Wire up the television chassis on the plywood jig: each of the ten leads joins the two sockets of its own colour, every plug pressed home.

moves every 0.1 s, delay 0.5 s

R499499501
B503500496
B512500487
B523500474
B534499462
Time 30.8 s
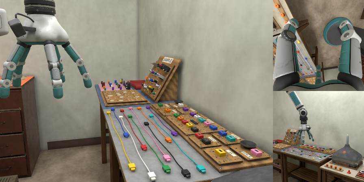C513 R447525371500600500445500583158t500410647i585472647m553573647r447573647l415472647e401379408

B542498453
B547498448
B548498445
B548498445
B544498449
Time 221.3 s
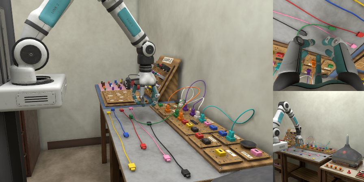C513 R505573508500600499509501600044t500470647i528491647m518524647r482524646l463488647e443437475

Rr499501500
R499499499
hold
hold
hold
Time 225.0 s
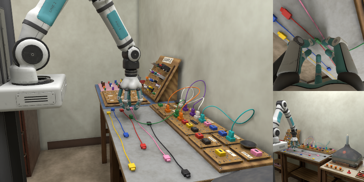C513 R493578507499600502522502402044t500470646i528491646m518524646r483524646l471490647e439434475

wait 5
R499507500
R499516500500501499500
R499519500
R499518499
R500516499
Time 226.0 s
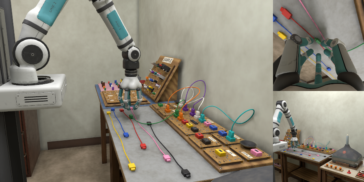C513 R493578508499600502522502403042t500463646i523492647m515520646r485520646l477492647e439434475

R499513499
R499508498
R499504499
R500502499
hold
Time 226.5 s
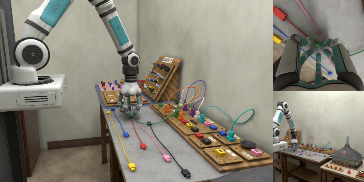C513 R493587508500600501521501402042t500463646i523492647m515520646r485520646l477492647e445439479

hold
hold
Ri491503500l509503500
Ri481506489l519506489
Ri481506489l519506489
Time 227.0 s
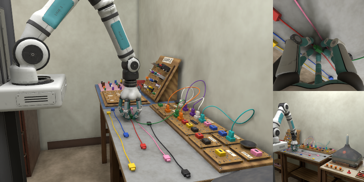C513 R493590508500600501521501402042t500463646i523492646m515520646r485520646l477492647e447440480

Ri482506488l518506488
R499499499i483505487l517505487
Ri482503487
Ri483501487l517502487
hold
Ri483499488
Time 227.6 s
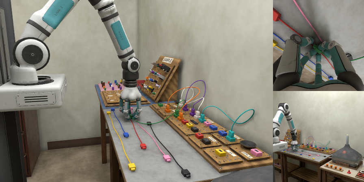C513 R493590508500600501521501402042t500464646i511498641m515520646r485520646l489498641e447440480

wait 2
R498495500
R495491501
R487487504500497500500
R480485508500494500500
R471490513499488500500
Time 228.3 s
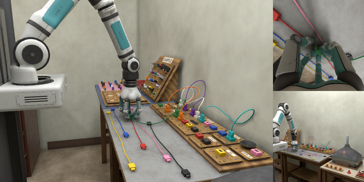C513 R493590508500600501521501402042t500464646i510500639m515520646r485520646l489499640e447440480

R466496516499481500500
R464498517499477500500
R463498517499475500500
R463498518500475499500
R463499517500474499500
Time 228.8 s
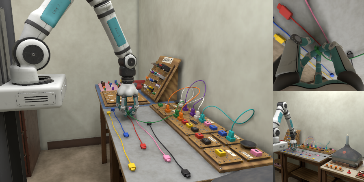C513 R486585511500600501528501404042t500464646i510500640m515520646r485520646l489499640e439436480

R464499517499474500500
R464499517499475500500
R463499517500477500500
R464499517500478500500
R468498516500484500500
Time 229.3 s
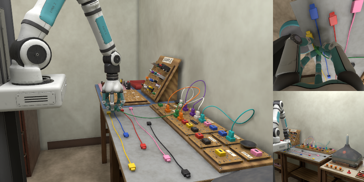C513 R466584521502600499567498426042t500464646i510500640m515520646r485520646l489499640e429433485

R472498513500490500500
R480499509501495500500
R489499505
R501499500
R512499495
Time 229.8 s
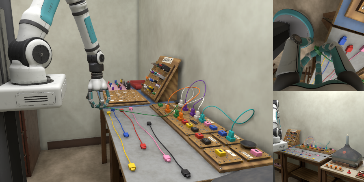C513 R446584532503600498593496463042t500464646i510500639m515520646r485520646l489499640e420432489

R524500491
R532500489
R536499488
R537499487
R537499487
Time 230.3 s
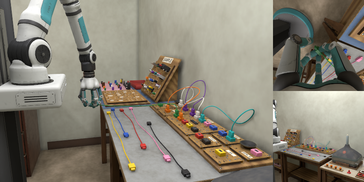C513 R442584535504600499595496469042t500464646i510500639m515520646r485520646l489499640e418432490

R537499488
R537499488
R536500488
R534504488
R530509489
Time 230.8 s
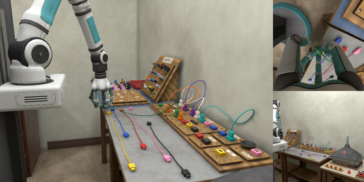C513 R461584528503600499595497469042t500464646i510500639m515520646r485520646l489499640e427434487

R518512493
R506512498
R500507499
hold
R499499499
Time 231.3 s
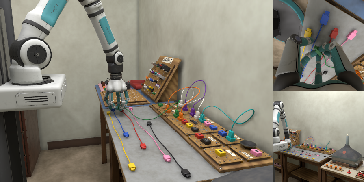C513 R480586522503600499595497469042t500464646i510500639m515520646r485520646l489499640e437437486

hold
Ri501498498l499499498
Ri509496500l491497500
Rl491496499
Ri509495499l491496499
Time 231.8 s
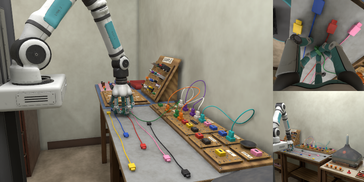C513 R482590521504600499595496469042t500464646i510500639m515520646r485520646l489499640e440439488

Ri511495501l489495501
Ri516493505l484493505
Ri512495506l488495506
Ri507497505l493497505
Ri503498503l498499503
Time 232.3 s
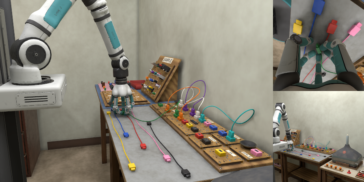C513 R482590521504600499595496469042t500464646i519496638m515520646r485520646l480495639e440439488

Ri501499502
Rl500500501
Ri500500501
hold
Rt500501500m504505500r496505500
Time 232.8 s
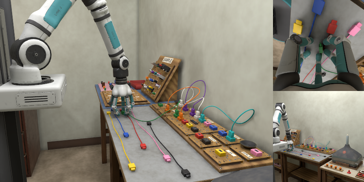C513 R482590521504600499595496469042t500463646i533490645m515520646r485520646l467490645e440439488

R499497499t500504500i497501500l504501500
R499493499500500501500
R499486499t500502500i499500500m500501500r500500501l501500500
R501480498t500505498i492502497m493491497r507491497l507502497
R505476497501500502500t500501500i500500501m500501500r500501500l500500501
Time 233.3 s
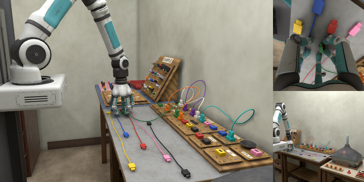C513 R482590521504600499595496469043t500463646i533489646m515521646r485521646l467490646e440439488

R509475496501500504500t500503499i496501499m498497499r503496498l505501499
R508484497501500504500t500499502i502499502m504505502r496505502l498499502
R503494498t500500501r497504501
R500499499500500500500r497504501
Ri501500500
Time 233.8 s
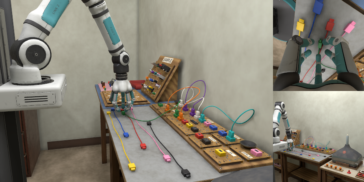C513 R483582521502600500595498469038t500469645i528491645m515520645r486520645l472491645e436436483

hold
hold
R483485499498502506500
R465475499496504512500
R455488499495505514500
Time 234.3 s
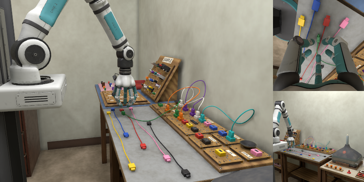C513 R485578520498600500595502469046t500469647i530490647m518525647r482525647l471490647e436435481

R455507499495505514500
R471509500497503509500
hold
hold
hold
Rm508511500
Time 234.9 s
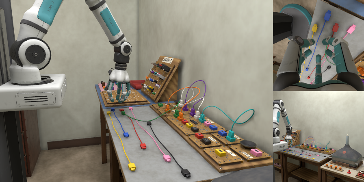C513 R469573520482598495592515463046t500469647i530490647m518525647r482525647l471490647e432433481

Rm511516503
Rm513519503
Rm513519502
Rm514519500
Rm513518498
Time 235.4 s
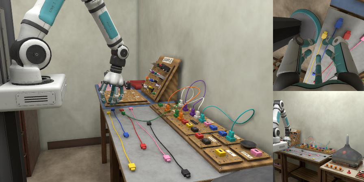C513 R465574521477597494590519461048t500469647i530490647m520527647r482525647l471490647e432433482

Rm511514498
Rm508510499
Rm506507499
Rm505507499
Rm505507499
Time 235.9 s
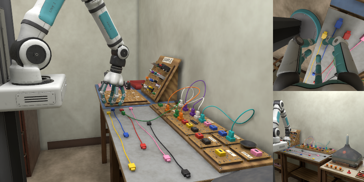C513 R465574521477597494590519461069t500469647i530490647m538552650r482525647l471490647e432434482

Rm504506499
R499501499m503504499
R499510499
R499519499501501501500
R499518499
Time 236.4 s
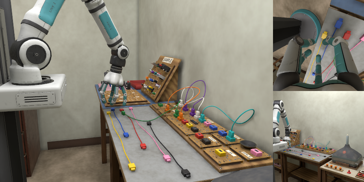C513 R465574521477597494590519461082t500469647i530490647m550569648r482525647l471490647e432434482

R500512499
R500506499
R499503499
R498501498
R496499497
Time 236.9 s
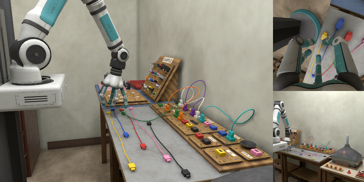C513 R465580521476597495589520460085t500469647i530490647m553572647r482525647l471490647e436436485

R495497496
R494496495
R493496495
R492497495
R491500494
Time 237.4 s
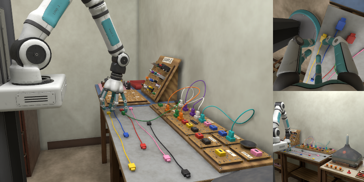C513 R464583520476597495589520460085t500469647i530490647m553572647r482525647l471490647e437437486

R491501494
R493501495
R494501495
R497497497
R500494500
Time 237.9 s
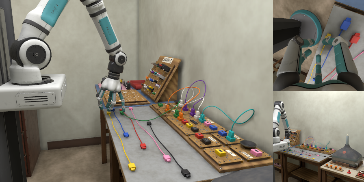C513 R461582518476597495589520460085t500469647i530490647m553572647r482525647l471490647e435435484

R501495500
hold
hold
hold
R500494499t500501500i499500500m498497500r501499500l501500500
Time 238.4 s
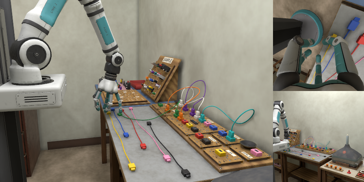C513 R458582517476597495590520460086t500469647i530490647m553573647r482525647l471490647e433434483

R501488499500503499500m495494500
R508485499501510496500m494492500
R515485500501516493500m494492500
R519489500500519493500m494492500
R520494500500520493500m494492500
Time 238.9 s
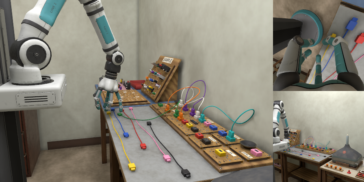C513 R458580517476597495589520460085t500469647i530490647m553572647r482525647l471490647e433434483

R522498500500520492500m493491500
R521500501499520492500m493491500
R522501501499519492500m493491500
R522503501499518493500m494491500
R516506500499512496500m494491500
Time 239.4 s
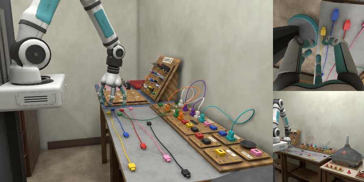C513 R468574517488599502574510433072t500470647i529490646m543558647r483524646l471490647e429431477

R508508499499505498500m493491500
R503505499m493491500
Rm493490500
Rm493490500
Rm493490500
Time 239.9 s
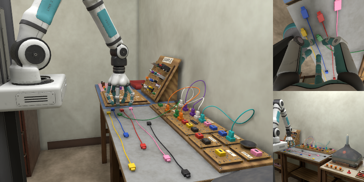C513 R479576518498600501552502415063t500470647i529490646m534547647r483524646l471490647e432432478

Rm493490500
Rt500502499i498501499m499498499r501498499l502501499
Rt500506498i492503497m497496497r504494497l508503497
Rt500501500i500501500m497496500r499500500l500501500
R499501499t500498501i502500501r499502501l498500501
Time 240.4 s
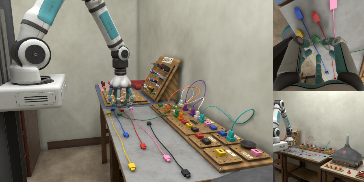C513 R480578518499600501551501414051t500470647i529490646m524533647r483524646l471490647e433433479

R499507500500499500500m498497501
R500515500500497500500i502499501
R500519500
R500520500501498500500
R499516500
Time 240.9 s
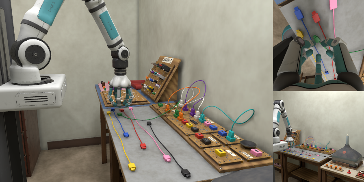C513 R480578518499600501551501414043t500472646i527492646m519526647r483522646l474492646e433433480

R499511499
R499507499
R500504499
R500502499
hold
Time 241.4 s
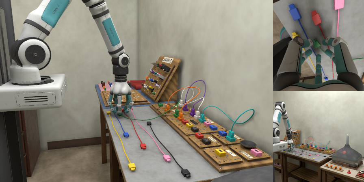C513 R480588518499600501554502416044t500470647i528491647m518524647r483524646l472491647e439438485

hold
hold
Ri491503501l509503501
Ri483505493l517505493
R500500499500500499500i481506490l519506490
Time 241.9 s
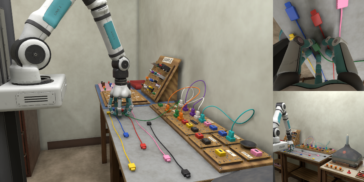C513 R480590518499600501554502416044t500470647i528491647m518524647r483524646l472491647e441439486

Ri481506489l519506489
Ri483506488l518506488
Ri482504487l518504487
Ri483502488l518502488
Ri483500488l517500488
Rl517500489
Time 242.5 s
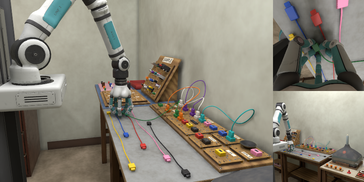C513 R480590518499600501554501416044t500470647i515497641m518524647r483524646l485497641e441439486

hold
hold
R504489492
R508481486
R506485488
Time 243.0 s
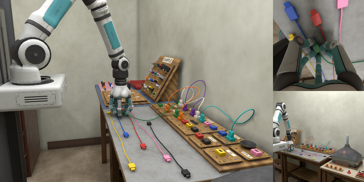C513 R480590518500600501554501416044t500470647i514499640m518524647r483524646l485499640e441439486

hold
hold
hold
Rt500511500m494492501r506491501
Rt500519498m493491500r506491500
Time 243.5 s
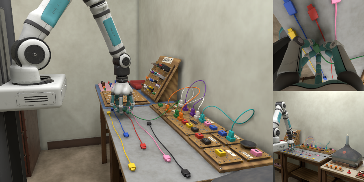C513 R482585515500600501554501416044t500470647i514499640m518524647r483524646l485498640e439436481

Rt500528488m488484490r512484490
Rt500519497m488484490r512484490
Rt500528484i483497490m489484488r511484488l517497490
Rt500529478i483499490m490485487r510485487l517499490
Rt500533468m491484487r509484487
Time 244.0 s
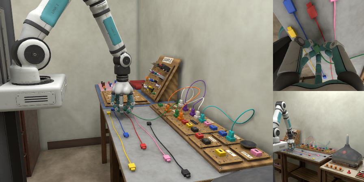C513 R482585515500600501554501416032t500477648i514499640m515520648r486519648l485499640e439436481

Rr508483487
Rt500531470m492483487
hold
hold
hold
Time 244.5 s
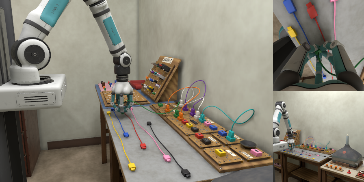C513 R482585515500600501554501416008t500491645i514499639m506512641r494511641l485499640e439436481

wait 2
R499490499
R502480501500498500500
R512469507500488500500
R523464514500477500500
R535473521500469500500
R544486526499465499500
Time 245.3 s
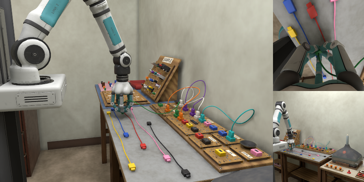C513 R482582515499600501555501416008t500491644i514500639m506512641r494512641l485500640e438435481

R547495528499463499500
R546498528500463500500
R547499528501463500500
R548500529501464499500
R548502529501469498500
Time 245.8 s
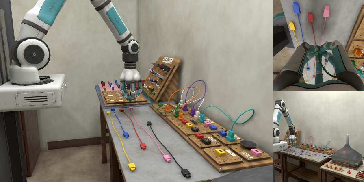C513 R500570525500600500589500454008t500491644i514500639m506512641r494512641l485500640e438436481

R544504527500477499500
R531508519500487499500
R516511510
R505506503
hold
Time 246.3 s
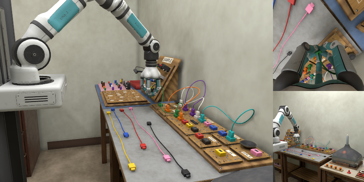C513 R527571541500600500599500517008t500491644i514500639m506512641r494512641l485500640e454451491

hold
hold
hold
R500504499
R499509498500501501500
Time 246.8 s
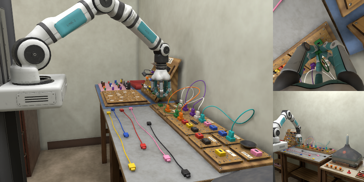C513 R533574545501600500597499524008t500491644i514500639m506512641r494512641l485500640e460460495

R499511498
R500509499
R499507499
R499505499
R499504499
R499503499
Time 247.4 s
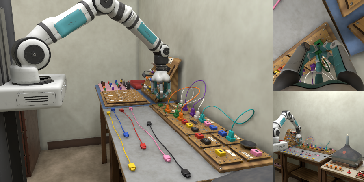C513 R533577545500600500597500523008t500491644i514500639m506512641r494512641l485500640e462462496

hold
R499501499
hold
hold
Rt500518486i499496502m500496499r500496499l501495502
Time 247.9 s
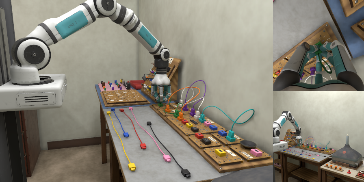C513 R533581545500600500597500523008t500491644i514500639m506512641r494512641l485500640e462463496

Rt500514490i485500493m491485489r509484489l516500492
Rt500526479i471505478m482473473r518472473l531504477
Rt500530473i466507469m480469466r520469465l536506468
Ri467507470m480470467r520470466l535507469
R498502498m481471468r520470467
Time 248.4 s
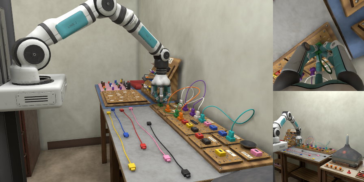C513 R533581545500600500597500523008t500491644i514500639m506512641r494512642l485500640e463463496

R498504498
R498506499
R498508499
R498509499
R498508498
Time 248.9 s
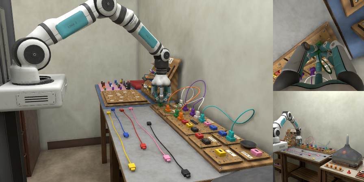C513 R534581545500600500597500523007t500490644i514499640m506511641r494510641l486499640e463463496

R498510498m481470467r519470466l535506470
R498513499
R498515499
R498518498500500501500
R498520498
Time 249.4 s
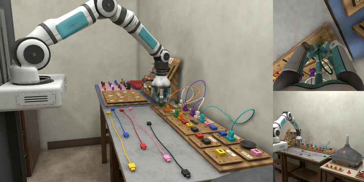C513 R534583545500600500597500523007t500490644i514500640m506511641r495510641l486499640e463464497

R498522498
R498525499
R501501500500500500500
hold
R501501500
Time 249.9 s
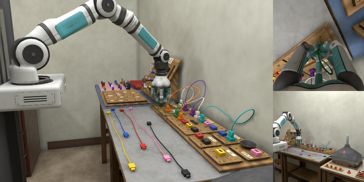C513 R534583546501600501597499523006t500490644i514500640m506511641r495510641l486499640e463465497

hold
hold
hold
R499499499
hold
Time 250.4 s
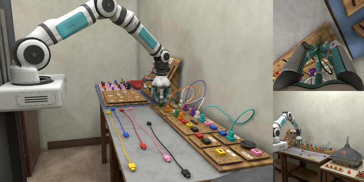C513 R534583546500600500597499523006t500490644i514499640m505510641r495510641l485499641e463464497

R500499499500500500500
hold
Rt500522485i476505483m486479481r514479480l525505482
Rt500505497i494501497m496494496r504494496l507501497
Rt500499500i500500501m500500501r500501500l500500501
Ri501500500m501501500r499501500l499500500
Rt500500499
Rt500500499i500500499m501501499r499500499l500500499
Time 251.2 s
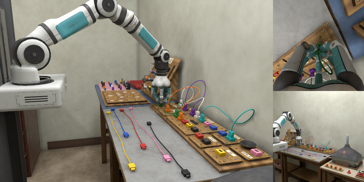C513 R534583546500600500597500523006t500490644i514499640m505510641r495510641l486499641e463464497

Rt500498499i503499500m502502500r498502500l497499500
Rt500488500i511495502m506508502r494508502l490495502
Rt500482501i518491505m508511504r492511504l483492504
R499499499t500486502i514493505m508510504r493509504l487493504
Rt500494502i507495504m505506503r495506503l493496503
